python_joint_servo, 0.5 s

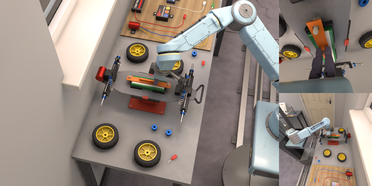R joints 44 64 87 98 -102 92 26, 619 6 160, 22 0 -98, 0 100 0, 7. Torso joints 494. Base. Camera 466 809 1301, 15 -53 -83, -97 -25 -2
arm.servo_j([0.770, 1.115, 1.526, 1.703, -1.772, 1.598, 0.451])
arm.gripper.move(0.007)
torso.move(0.494)
base.move(0.000, 0.000, 0.000)

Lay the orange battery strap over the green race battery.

arm.servo_j([0.770, 1.116, 1.526, 1.703, -1.773, 1.597, 0.451])
arm.gripper.move(0.019)
